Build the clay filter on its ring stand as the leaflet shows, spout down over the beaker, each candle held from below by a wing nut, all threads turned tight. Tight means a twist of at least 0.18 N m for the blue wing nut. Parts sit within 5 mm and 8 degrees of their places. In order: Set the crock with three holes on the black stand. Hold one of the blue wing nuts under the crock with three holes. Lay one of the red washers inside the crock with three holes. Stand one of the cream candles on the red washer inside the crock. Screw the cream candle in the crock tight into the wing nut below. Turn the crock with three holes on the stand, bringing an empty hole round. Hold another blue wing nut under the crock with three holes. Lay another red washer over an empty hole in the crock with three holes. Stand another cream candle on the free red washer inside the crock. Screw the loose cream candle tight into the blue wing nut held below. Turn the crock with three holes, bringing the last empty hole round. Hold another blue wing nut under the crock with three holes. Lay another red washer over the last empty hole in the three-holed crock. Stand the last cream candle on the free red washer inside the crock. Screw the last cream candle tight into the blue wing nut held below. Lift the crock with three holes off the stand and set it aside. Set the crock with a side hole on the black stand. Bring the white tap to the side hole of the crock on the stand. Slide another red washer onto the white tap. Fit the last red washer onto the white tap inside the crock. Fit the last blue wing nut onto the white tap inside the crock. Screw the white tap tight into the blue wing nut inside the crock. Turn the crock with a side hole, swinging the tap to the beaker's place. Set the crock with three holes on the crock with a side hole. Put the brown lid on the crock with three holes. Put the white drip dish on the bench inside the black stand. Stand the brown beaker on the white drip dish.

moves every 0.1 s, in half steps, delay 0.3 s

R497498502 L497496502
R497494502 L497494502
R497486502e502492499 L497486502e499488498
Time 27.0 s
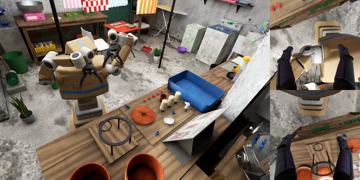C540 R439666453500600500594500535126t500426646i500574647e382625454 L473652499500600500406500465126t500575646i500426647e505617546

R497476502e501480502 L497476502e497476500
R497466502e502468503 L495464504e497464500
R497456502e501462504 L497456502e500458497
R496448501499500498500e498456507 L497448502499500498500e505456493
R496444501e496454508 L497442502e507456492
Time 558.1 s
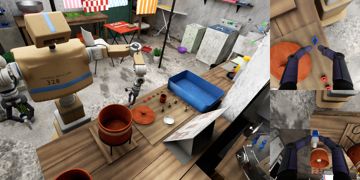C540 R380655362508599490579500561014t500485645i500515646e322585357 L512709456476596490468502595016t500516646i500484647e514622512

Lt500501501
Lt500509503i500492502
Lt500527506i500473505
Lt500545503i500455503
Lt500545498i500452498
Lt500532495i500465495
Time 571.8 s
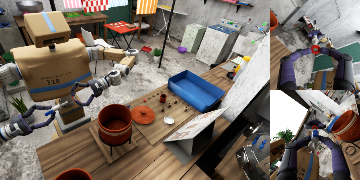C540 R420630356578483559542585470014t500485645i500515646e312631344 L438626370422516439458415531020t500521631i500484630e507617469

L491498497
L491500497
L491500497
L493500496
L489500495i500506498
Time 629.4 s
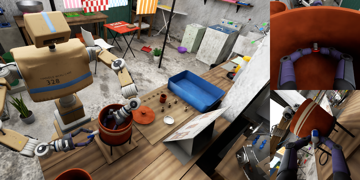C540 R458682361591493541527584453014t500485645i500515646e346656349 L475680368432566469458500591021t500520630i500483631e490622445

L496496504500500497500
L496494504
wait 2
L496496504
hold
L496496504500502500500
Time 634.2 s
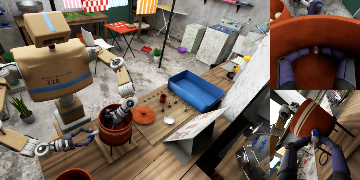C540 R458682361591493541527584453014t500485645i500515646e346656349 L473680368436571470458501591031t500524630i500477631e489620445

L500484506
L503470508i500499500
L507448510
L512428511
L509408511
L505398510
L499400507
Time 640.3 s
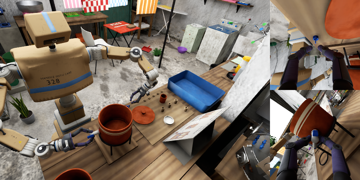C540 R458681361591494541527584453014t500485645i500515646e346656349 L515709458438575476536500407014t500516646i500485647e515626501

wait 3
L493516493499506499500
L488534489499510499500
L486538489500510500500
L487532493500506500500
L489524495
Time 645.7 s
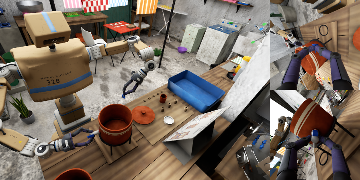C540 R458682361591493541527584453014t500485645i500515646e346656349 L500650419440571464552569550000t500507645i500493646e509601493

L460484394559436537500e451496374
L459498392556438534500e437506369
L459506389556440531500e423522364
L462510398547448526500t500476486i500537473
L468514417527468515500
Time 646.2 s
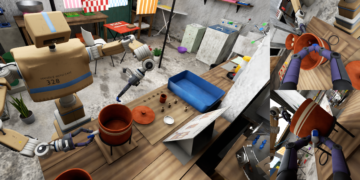C540 R458682361591493541527584453014t500485645i500515646e346656349 L492642396438570465496541591000t500507645i500493646e498596466

L479524444510484507500
L486546465506490505500
L491566483506492505500
L494574495506490505500
L496574502506490505500
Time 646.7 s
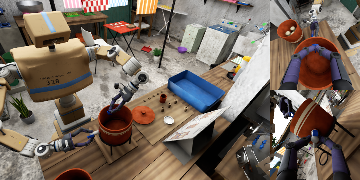C540 R458682361591493541527584453014t500485645i500515646e346656349 L484646374437570467463510592000t500507645i500493646e484605445

L497576506506492505500e501552490
L499574507506494503500e498552487
L497566506504494501500e497546489
L497554506
L499528507501498501500
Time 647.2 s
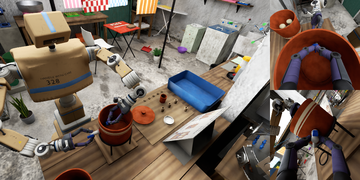C540 R458682361591493541527584453014t500485645i500515646e346656349 L483666371436569467456502590000t500507645i500493646e484617442

hold
L497498506
hold
hold
hold
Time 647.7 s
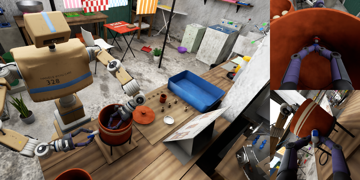C540 R458682361591493541527584453014t500485645i500515646e346656349 L483676371436569467454500589000t500507645i500493646e484622441

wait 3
L496496507499502499500
L493496507499506499500
L490494507500508500500
L489496506500506500500
L489496506
L490498505
L492498503
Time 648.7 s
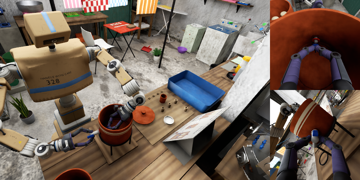C540 R458682361591493541527584453014t500485645i500515646e346656349 L482675372435569469457500590000t500507645i500493646e484622441

L492498503
L489496503500500497500
L489496503
L489496503
L492498503
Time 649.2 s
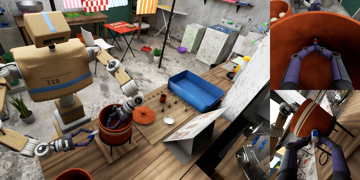C540 R458682361591493541527584453014t500485645i500515646e346656349 L480675371435570469458500591000t500507645i500493646e483621440

L492498503
L493498504
hold
hold
hold
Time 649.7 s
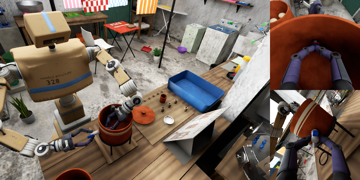C540 R458682361591493541527584453014t500485645i500515646e346656349 L479675370436570470458501591000t500507645i500493646e483621440

hold
L496498510
L497498511
Li500538472
hold
hold
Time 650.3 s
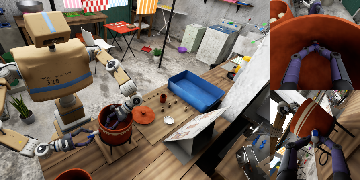C540 R458682361591493541527584453014t500485645i500515646e346656349 L479675371435570469458501591000t500507645i500493646e483621440

L490498505
R502496504 L486498500501500501500
R502496504506500503500 L484498499
R502496504514498505500 L486498500
R502494504521498509500
R503494506526498511500
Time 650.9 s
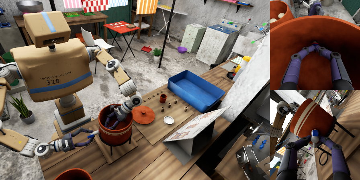C540 R458682361591494541526585454014t500485645i500515646e346656349 L477675370435570470458500591000t500507645i500493646e482621439

R503494506530498515500 L495498506
R502494504530498515500 L497498509
R502494504521498509500 L502498510
L505498510
L505498510
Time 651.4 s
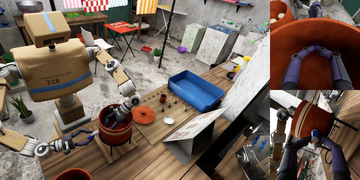C540 R458682361591494541518595473014t500485645i500515646e345657349 L477675370435570470457500591000t500507645i500493646e482621439

L505496510
L505496510
hold
hold
R500498503540498519500
R499498504580494534500
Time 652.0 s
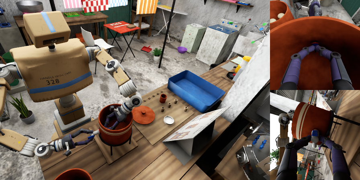C540 R458681361591493541516597480014t500484645i500515646e345657350 L478676370435570470458499591000t500507645i500493646e483621440

R499498504599494544500
R500498503600494545500 L503496508
R500498503600492545500
R500498503600492545500 L503496508
R500496503597494543500 L503496508
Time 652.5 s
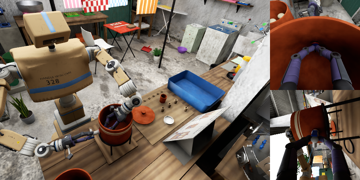C540 R458681361591493541488590541014t500484645i500515646e343661351 L478676370435570470458499591000t500507645i500493646e483621440

R500496503600494545500
R500498503600492545500
R500498503599492544500 L502496507
R500498503600492545500
R500496503597492545500
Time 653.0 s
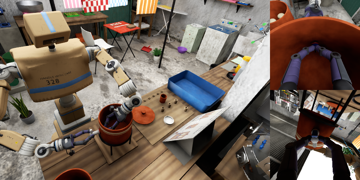C540 R458681361591493541460514591014t500484645i500515646e341666353 L478676370435570470458499591000t500507645i500493646e482621440

R500496503597492545500e507510507 L500496508
R499498504600494545500
R499496504600494545500
R500496503599492544500
R500496503597492543500 L500496506
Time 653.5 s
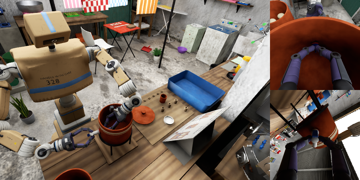C540 R458681361591494540472418550014t500484645i500515646e341670356 L477676370435570470458499591000t500507645i500493646e482621440

R500496503600492545500
R499496504600492545500
R499496504599494544500
R499496504600494542500
R500496503602492544500 L500496508
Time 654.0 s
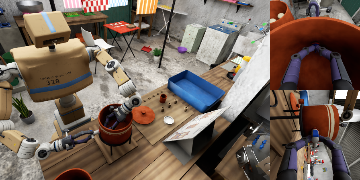C540 R458681361591494541505404473014t500485645i500515646e343674359 L477676370435570470458499591000t500507645i500493646e482621439

R500496503599492544500
R500496503599492544500
R500498503599494544500e517502508
R500498503593494541500 L499496507
R499498504559496528500
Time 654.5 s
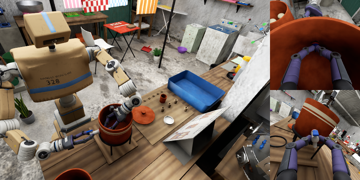C540 R458681361591493541539479410014t500485645i500515646e347678363 L477676370435570470458500591000t500507645i500493646e482621439

R500496503524498512500
hold
hold
Rt500520490i500470484
Rt500507497i500489496
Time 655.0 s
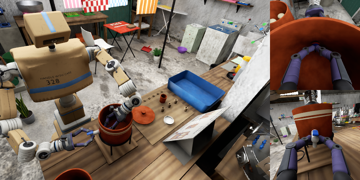C540 R458681361591493541542518411014t500484645i500515646e349678365 L477676370435570470458500591000t500507645i500493646e482621439

Rt500499500i500501500
Rt500497500i500503500
Rt500496500i500505500
Rt500493500i500508500
Rt500492500i500506500
Rt500496500
R494496503
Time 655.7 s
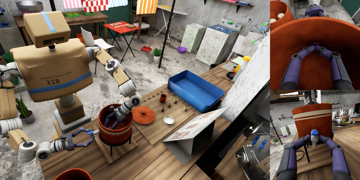C540 R458681361591493541541518411028t500477645i500522646e349678365 L478676370435570470458500591000t500507645i500493646e482621439

R482498496
R464500488497500500500
R456500486486500495500
R459500486470502485500
R474498492440504471500
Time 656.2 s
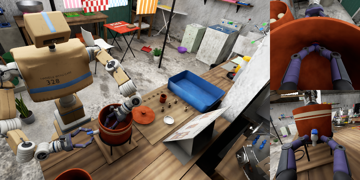C540 R455682359591494541541517411033t500475645i500524646e346678364 L478676370435570470458500591000t500507645i500493646e482621439

R487498499411506460500
R496496502400508455500
R497496503398508453500
R500496503395506453500
R502496504395506453500
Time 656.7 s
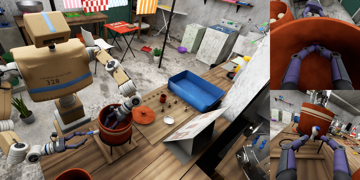C540 R449682357591493541533454418033t500475645i500524646e338677361 L477675370435570470458500591000t500507645i500493646e482621440

R500498503397508455500
R499496504398508453500
R499496504398508453500
R500496503398508453500
R500498503398508456500
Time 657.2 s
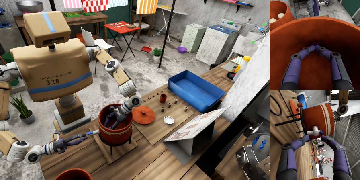C540 R449682357591493541496400492033t500475645i500524646e335674358 L477675370435570470458500591000t500507645i500493646e482621440

R499498504397508455500
R499496504395508453500
R500496503398508453500
R500498503400508455500
R500498503397508455500
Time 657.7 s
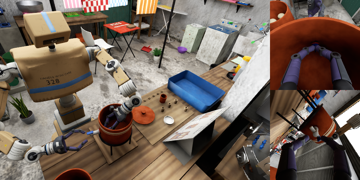C540 R449682357591493541461452579033t500475645i500524646e333669355 L477675370435570470458500591000t500507645i500493646e482621440

R500496503397508455500
R500496503395508453500
R499498504398508453500
R499496504395508453500
R500496503397508455500
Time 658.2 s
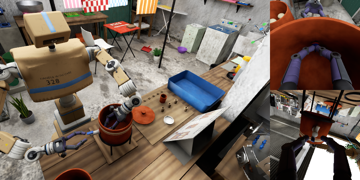C540 R449682357591493541468549581033t500475645i500524646e333665352 L477675370435570470458500591000t500507645i500493646e482621440

R500498503395508453500e517478488
R500498503395506453500
R500496503395506453500
R502496504398508453500
R500496503397508452500
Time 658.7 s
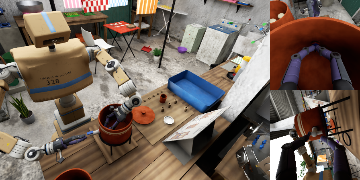C540 R449682357591494541501599514033t500475645i500524646e335660349 L477676370435570470458500591000t500507645i500493646e482621440

R500496503395508453500
R502498504401506456500
R510496510424504467500
R520494514451504479500
R530496518477502489500
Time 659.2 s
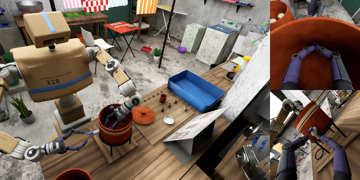C540 R449682357591494541535563431033t500475645i500524646e338656347 L477675370435570470458500591000t500507645i500493646e482621440

R536494520
R534494519
R526494516t500504500i500496500
R513496510
R504496504i500496500
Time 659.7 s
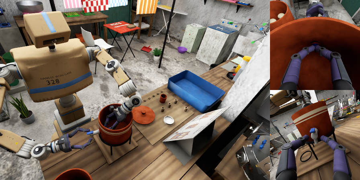C540 R456682360591493541540543419033t500475645i500524646e345656349 L478676370435570470458500591000t500507645i500493646e482621440

Rt500503500i500496500
Rt500503500i500496500
Rt500503501i500496501
Rt500503500i500496500
Rt500498500i500495500
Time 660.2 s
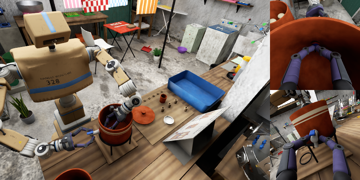C540 R458681361591493541540543419022t500480645i500518646e346656349 L478675370435570470458500591000t500507645i500493646e482621440

Rt500498500i500494500
Rt500510497i500486495
Rt500518493i500477488
Rt500515495i500482491
Rt500515495i500480490
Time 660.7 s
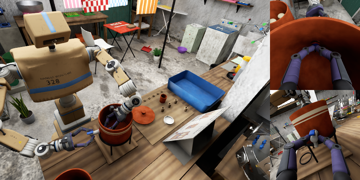C540 R458681361591494541539543419017t500480646i500514647e346656349 L478676370435570470458500591000t500507645i500493646e482621440

Rt500515495i500479490
Rt500515494i500478489
Rt500516494i500477489
Ri500476488
R499496504506500503500t500517493i500475487
R500496503540498519500t500518493i500474487 Li500537473
R500498503577494535500t500518492i500474486
R499498501597494543500t500519492i500473486
R500496503600494545500t500520491i500471484
R500496503599492547500t500523489i500467481
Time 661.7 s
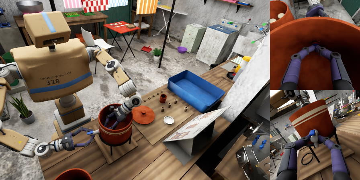C540 R458681361591494541536561429014t500483646i500514646e345657349 L477676370435570470458500591000t500507645i500493646e482621440

R500496503602492547500t500526487i500464478
R500496503602494547500
R500498503600494545500t500528486i500462476
R500498503600492545500t500528485i500461475 L499498507
R500498503599492544500
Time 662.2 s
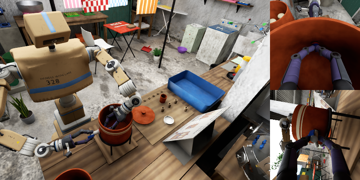C540 R458681361591494541498598519014t500483646i500513646e342662351 L477675370435570470458499591000t500507645i500493646e482621439

R500498503600494545500
R500498503602494547500
R500496503600494545500
R500496503600492545500
R500498503600492545500
